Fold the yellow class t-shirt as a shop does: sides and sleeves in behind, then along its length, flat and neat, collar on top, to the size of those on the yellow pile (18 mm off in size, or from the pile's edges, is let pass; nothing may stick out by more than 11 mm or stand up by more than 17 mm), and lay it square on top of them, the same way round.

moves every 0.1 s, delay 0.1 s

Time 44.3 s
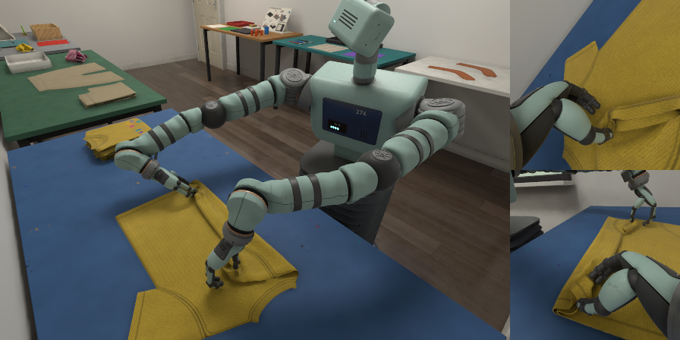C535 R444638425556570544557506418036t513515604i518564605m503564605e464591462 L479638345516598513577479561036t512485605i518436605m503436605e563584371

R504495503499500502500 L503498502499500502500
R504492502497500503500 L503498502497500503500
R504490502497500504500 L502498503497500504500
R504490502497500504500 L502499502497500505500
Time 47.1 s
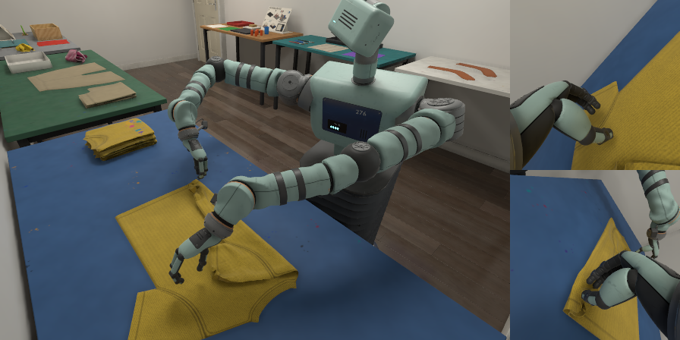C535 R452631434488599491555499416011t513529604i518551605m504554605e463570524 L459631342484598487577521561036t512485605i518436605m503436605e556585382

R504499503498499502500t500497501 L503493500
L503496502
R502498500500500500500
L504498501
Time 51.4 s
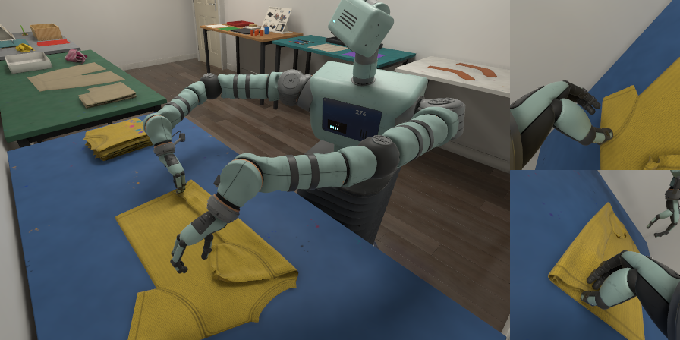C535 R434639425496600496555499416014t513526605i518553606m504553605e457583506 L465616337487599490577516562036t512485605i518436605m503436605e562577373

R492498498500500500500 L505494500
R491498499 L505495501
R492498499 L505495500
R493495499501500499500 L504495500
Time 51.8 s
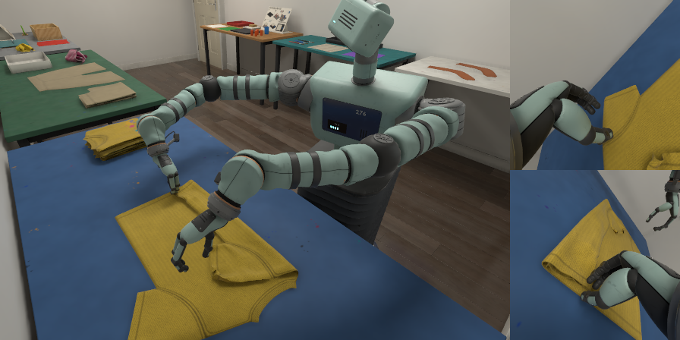C535 R429639424496600496555499416014t513526605i518553606m504553605e457584503 L465614337489599491577515562036t512485605i518436605m503436605e562576372

R493491498502500499500 L504495501
R493487498502500499500 L505495501
R494483499501500499500 L505496500
R495481499501500498500 L504496500
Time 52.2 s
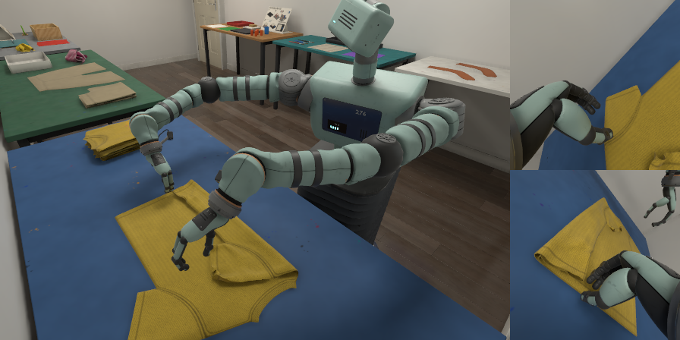C535 R425635424498600499555500417014t513526605i518553606m504553605e456582499 L466612337488599491577515562036t512485605i518436605m503436605e562575372

R495481499 L504496500
R497487500
R500494501501500500500
hold
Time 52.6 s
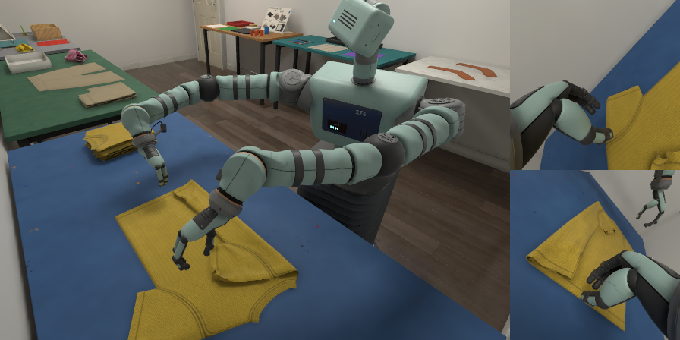C535 R423629423500600500555500417014t513526605i518553606m504553605e456580496 L466612336488599491577515562036t512485605i518436605m503436605e562575372

hold
R503498500 L504498501
R504498499 L506498501 B501500499
R506498498 L508498500500499500500 B502499497
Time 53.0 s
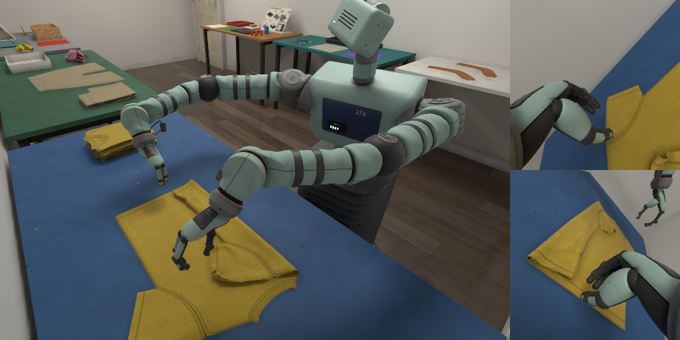C535 R423629423500600500555500417014t513526605i518553606m504553605e456580496 L466612336489599491577515562036t512485605i518436605m503436605e563575370

R507499497500499500500 L511499499e506497493 B504498496
R508499497500498500500 L514499499501499500500e511497488 B506497494
R511499495 L516498499501499500500 B508497492
R514499494500498500500 L519499498500498499500 B509497491
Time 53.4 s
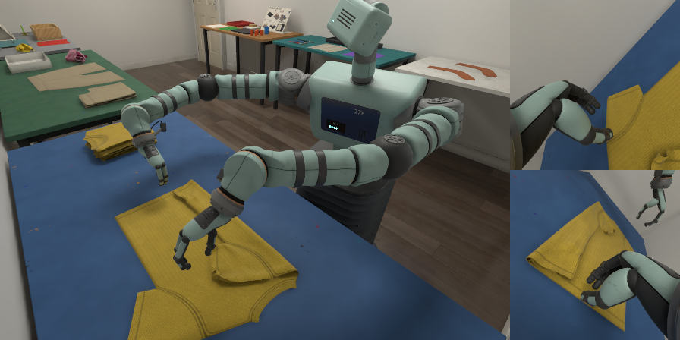C535 R423629423500600500555500417014t513526605i518553606m504553605e454581497 L467612337489599491577514562036t512485605i518436605m503436605e564574364

R516498494 L522498497500498500500 B510496489
R517498493500498500500 L525498497500498500500 B512495488
R518498493499497500500 L526498497500497500500 B513495487
R519498491499497500500 L527498496501497500500 B513494486
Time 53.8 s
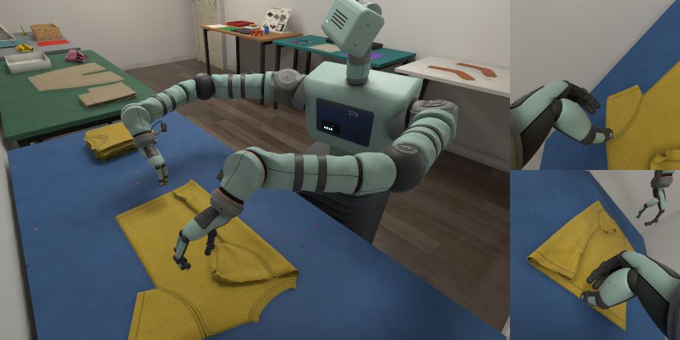C535 R424629423500600500555500416014t513526605i518553606m504553605e450581501 L467611337489599491577515562036t512485605i518436605m503436605e565573353

R520498491500497500500 L529498495501497500500 B514494486
R521498491500497500500 L530498496500497499500 B514494485
R521498490500497500500 L530499495500497499500 B514494485
R521498491500497500500 L529498495500497500500 B515494485
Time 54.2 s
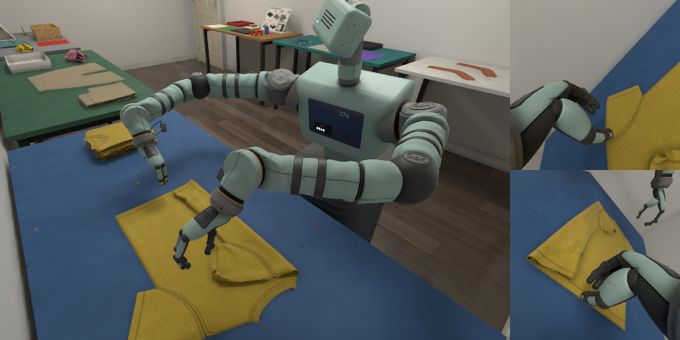C535 R423630424500600500555500416014t513526605i518553606m504553605e445581504 L466612337489599491577514562036t512485605i518436605m503436605e564572344

R520498491500497500500 L529498496501498500500e522495489 B515494485
R519498491500497500500 L528499495501498499500 B514494485
R519498492500497500500 L527499496500497499500 B513495486
R518498493 L525498497500497500500 B512495487
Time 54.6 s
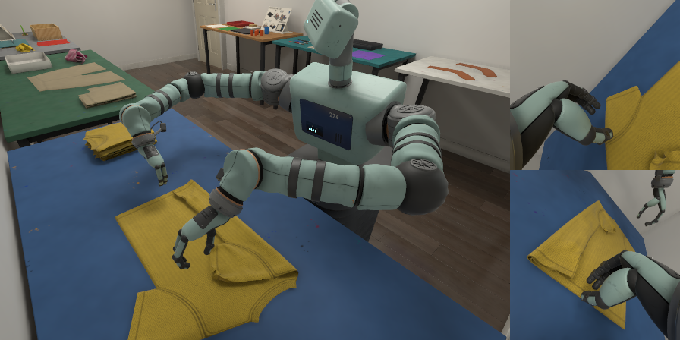C535 R423630424500600500555500417014t513526605i518553606m504553605e441581507 L466612337489599491578514561036t512485605i518436605m503436605e563570337

R517498493500498500500 L523498496500498500500 B511495489
R515498494500498500500 L521498496500498500500 B510496490
R513498494500498500500 L518498497 B509497491
R511498495 L515498498500499499500 B508497492
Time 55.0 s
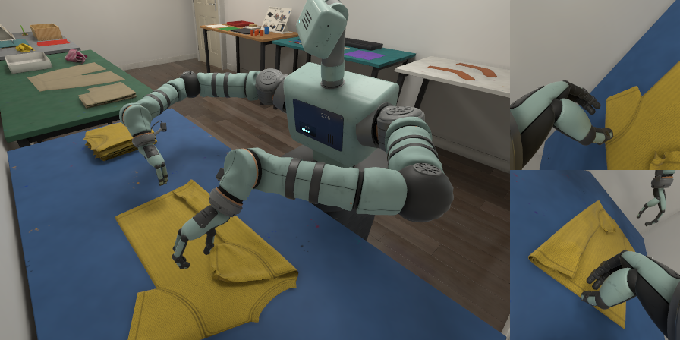C535 R423630424500600500555500416014t513526605i518553606m504553605e437581509 L466611337488599491578515561036t512485605i518436605m503436605e562569333

R509498496500499499500 L512499498501498499500 B506497494
R507498498 L509499499 B504498496
R505498500499499500500 L506498500 B502499497
R503498500
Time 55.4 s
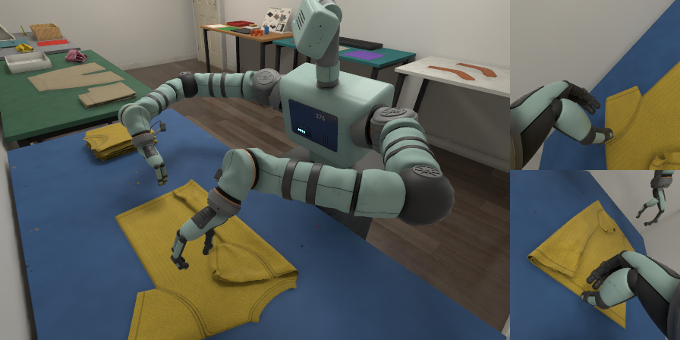C535 R423629424501600500554500416014t513526605i518553606m504553605e436582510 L465612337489599492578514562036t512485605i518436605m503436605e560569332

hold
hold
L501499500
hold
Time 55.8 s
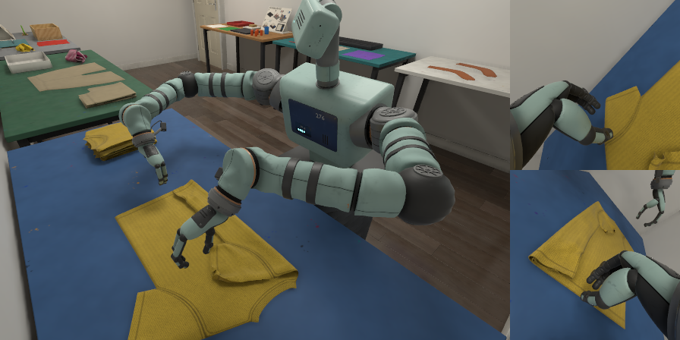C535 R423629424500600500555499416014t513526605i518553606m504553605e436582510 L466612337489599492578513561036t512485605i518436605m503436605e560569332

hold
R496498493 L495500495i500501500
R491498486t500498500i500501500m500502500 L488502489501500499500t500499500m500501500
R488498482500501500500 L484504486502500498500
R486498480 L482505484501500498500t500498500i500501500m500502500
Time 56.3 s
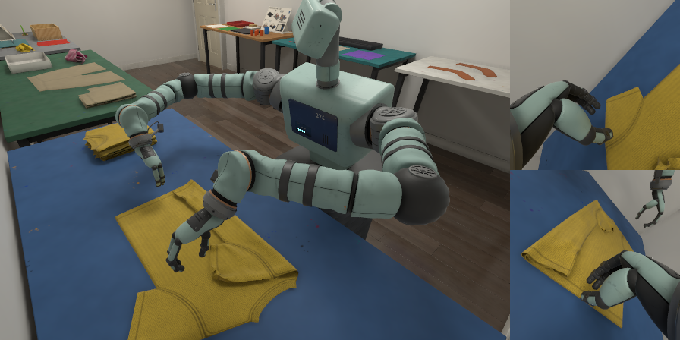C535 R420629420501600499555499416015t513526605i518553606m504553605e435583503 L462613334491599493578512562035t513485605i518437605m503437605e556570333

R484498479500501501500t500498500i500502500m500502500 L481506484501500498500t500495499i500502500m500501500
R484498478500501501500 L481506484502500498500t500498500m500501500
R485497477500502501500t500497500i500503500m500502500 L481508483t500497500m500501500
R485497478t500498500 L481510483501499498500t501493499i500504500m500503500
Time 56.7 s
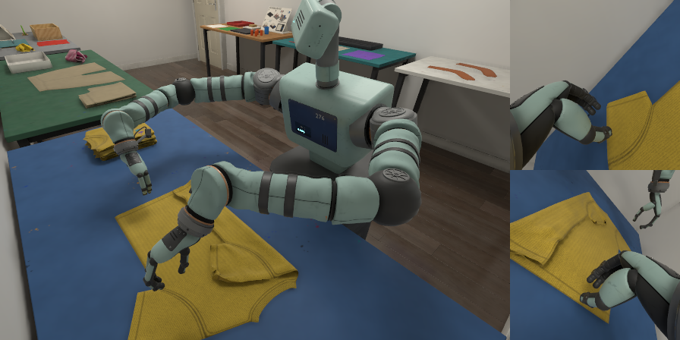C535 R412629410501600500553499415019t513523605i518555606m503556605e434583490 L453616327495600496578507562031t513482604i517439605m504438605e548574337

R486498479500501501500t500497500i500503500m500503500 L482511484502499497500t500499500i500501500m500501500
R488499481500501501500t500499500i500501500m500502500 L484511486502500498500t500495499i500504500m500502500
R491498485500502501500t500497500i500503500m500503500 L488512489501500498500t499503500i500500501
R493498487 L491513492501500499500
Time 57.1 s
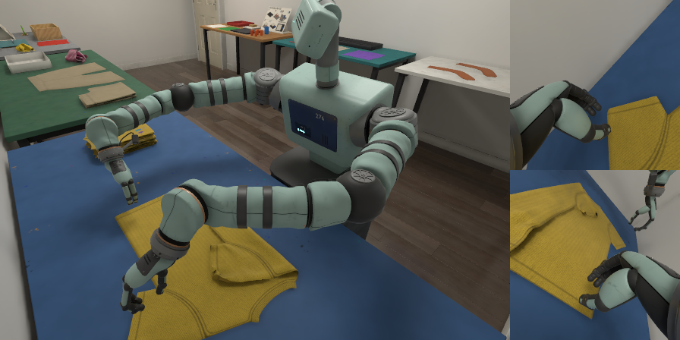C535 R406629401501600500552500414024t512521605i518558606m503558605e436583476 L445622320499600499578501562025t513478604i517441605m504440605e538578343

R495501489 L493513494t500503501i500499500
R496504491 L495514495
R497507492 L496515496499500500500
R499509494 L497514497
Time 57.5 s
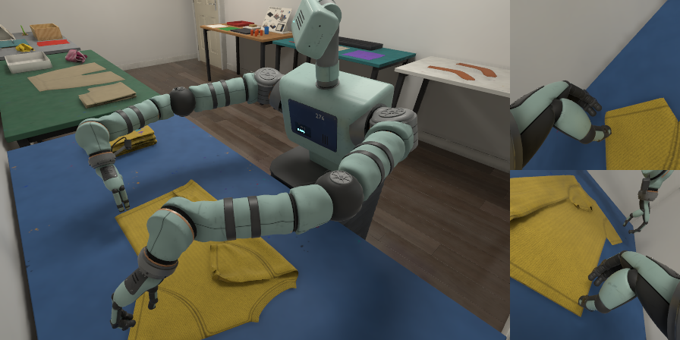C535 R402631396500600500551500414028t512519605i518560606m503560605e439583466 L441629317500600500578500562027t513481605i517441605m504441605e532582348

R500509496 L499513498
R501509498 L500512499
R503508500 L501511500
R504506501 L502509501
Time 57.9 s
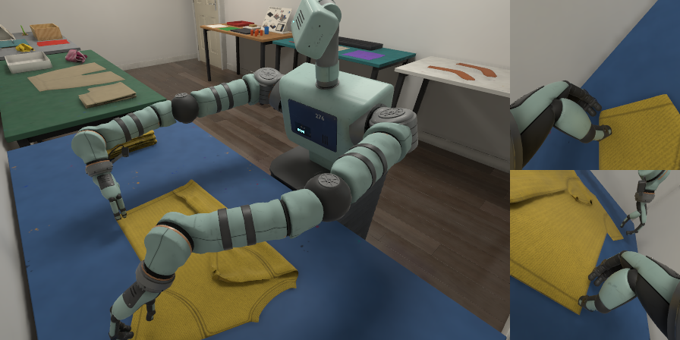C535 R401636394500600500551500414028t512519605i518560606m503560605e443585458 L439635315500600500578500562027t513481605i517441605m504441605e530585350

hold
R504499502
L502498502
hold
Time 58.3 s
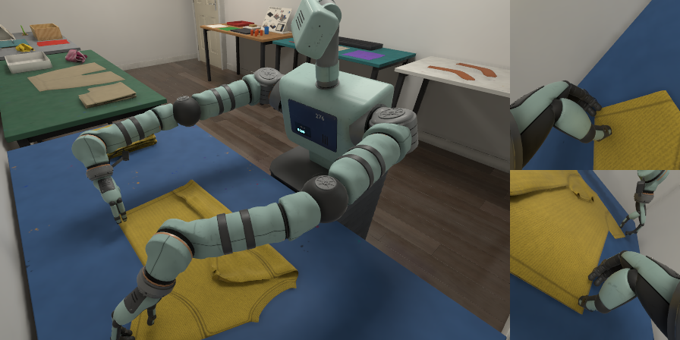C535 R401638393500600500551500414028t512519605i518560606m503560605e444586456 L439638315500600500578500562027t513481605i517441605m504441605e530586351

hold
hold
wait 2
L502498502
hold
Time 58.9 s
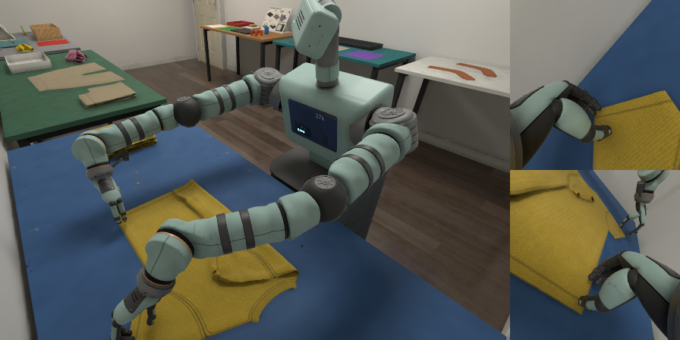C535 R401638393500600500551500414028t512519605i518560606m503560605e445586455 L439638315500600500578500562027t513481605i517441605m504441605e529586351

hold
hold
R505500503 L503500501
R505503504 L503503501
R505505505 L503505501
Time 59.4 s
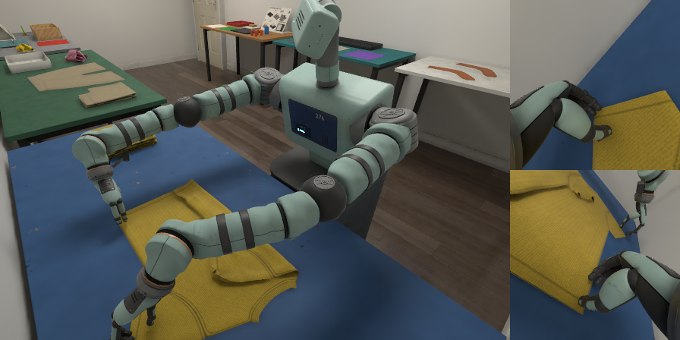C535 R401639394500600500551500414028t512519605i518560606m503560605e445586455 L439639315500600500578500562027t513481605i517441605m504441605e529587351

R505505504 L504506500501500500500
R504504504 L504505500
L503502501
L503502501m500499500
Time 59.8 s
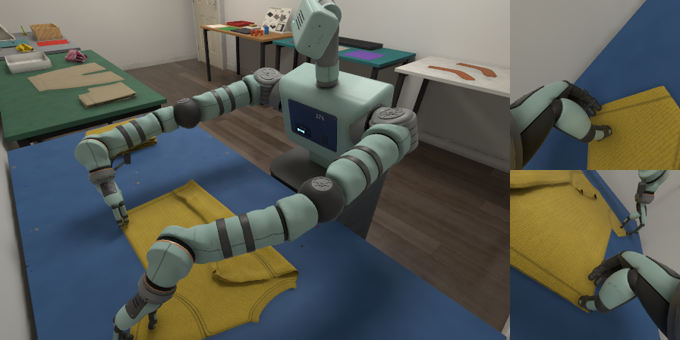C535 R401641394500600500551500414028t512519605i518560606m503560605e444587456 L439641315500600501578500562027t513481605i517441605m504441605e529588352

hold
R504500502 Li500499500
hold
R503500502t501500500 Lt500501500
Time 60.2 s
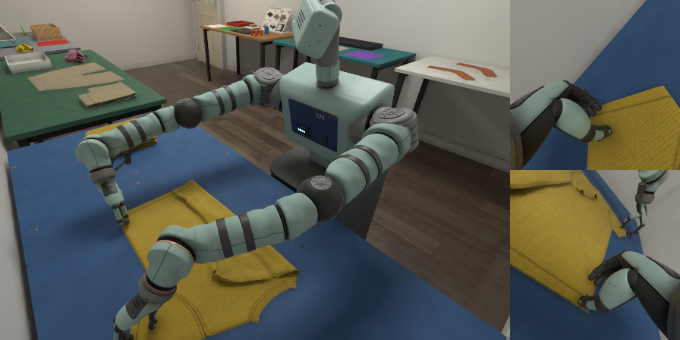C535 R401641394500600500551500414028t512519605i518560606m503560605e445588456 L439641315500600501578500562027t513481605i518441605m504441605e528588353

R503501502
Ri500499499 Lm500499501
Rt501501500i500498499m500499500 Lt499500500i501499501
Rt501503499i500497499 L503502502t500497499i500501500m500501500
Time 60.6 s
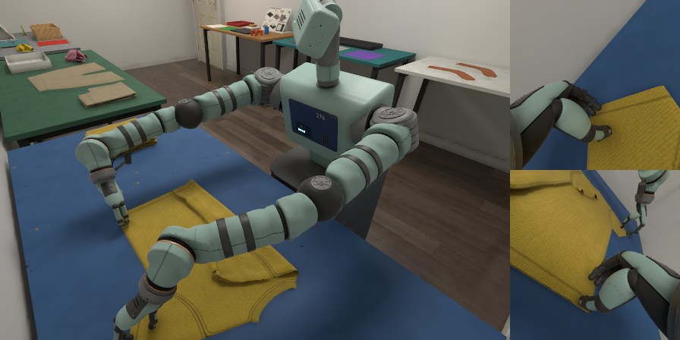C535 R401641394500600500551500414027t512519605i518559605m503560605e445588455 L439641315500600501578500562028t513481604i518441605m504441605e528588353

R504500501t501508498i500494499m500498499 L504502502t501490498i500505499m500503499
R505501500t502516496i499489498m500495498 L504502503t502481495i499511497m500506498
R505500500t502524492i499484495m500492497 L504502503t503474491i499517495m500509497
R505500500t503524490i499484494m500492497 L504501502t502476490i500516495m500508498
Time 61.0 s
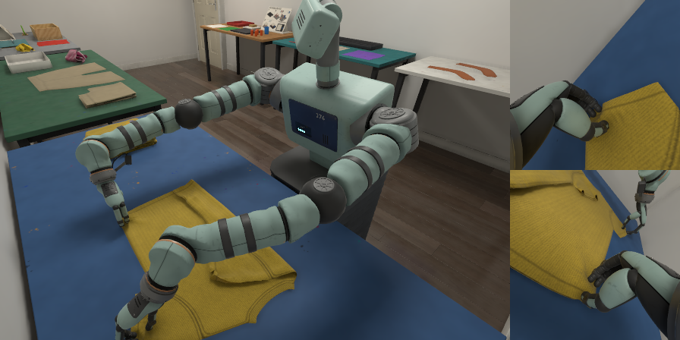C535 R402642394500600500551500414007t514533601i517550603m503555603e445588456 L440642315500600500578500562005t514465601i517450603m504446603e529589351

R504500500499500500500t502518492i500488495m500493498 L505500502t501484493m500507499
R504499501i500489496m500495499 L505500503t501486493i500511496m500505499
R505499501t502514494 L504501503t501488495i499511497
R506500500t502515493i499487495m500495499 L505501503t501485492i499514495m500505499
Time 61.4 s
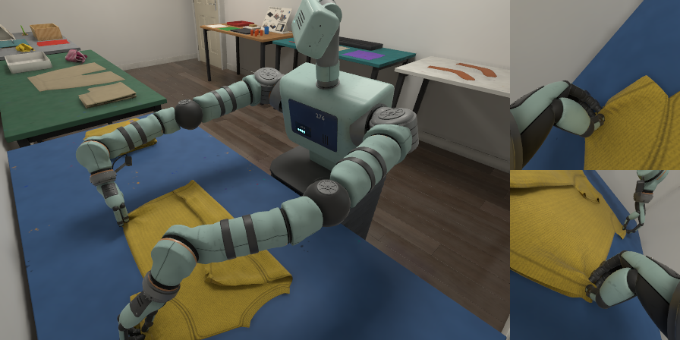C535 R402642393500600499551499414000t514537600i518548603m503550602e445588455 L441642316500600500578500562000t514462600i518450603m504452602e531588350

R506501499t502517492i499486495m500494499 L506501504t502484492i499515495
Ri499485494 L505502503t502482491i499516494m500505499
R505501500t502518491i500485494m501494498 L504502502m500505499
Rt502519491i500484494m501494498 Lt502481490i498516493m500505498
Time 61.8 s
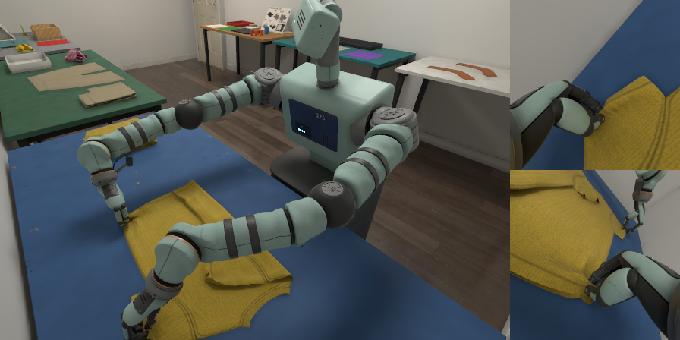C535 R403642392500600499551499414000t514536601i517548603m503548603e445588455 L442641317499600500578500562000t514462601i520452604m503454603e533588348

Lt502481490i497516493m501506498
Rt501520490m500493497
Rt501521490m500492497 L502502502t502481490
Rt503520490m500492497
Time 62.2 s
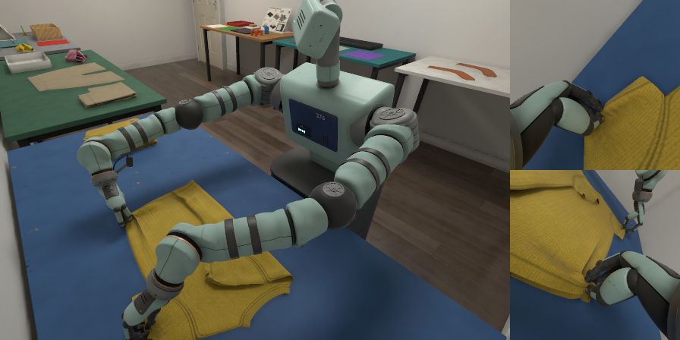C535 R403642392500600499551499414000t512538601i523543603m503548604e445588455 L442641317499600500578500562000t514461601i521453604m504454603e533588348

Li495516493m500507497
Rt504520489m501491496 Lt503481489
Ri493488494 Lt502480489
Li493512495
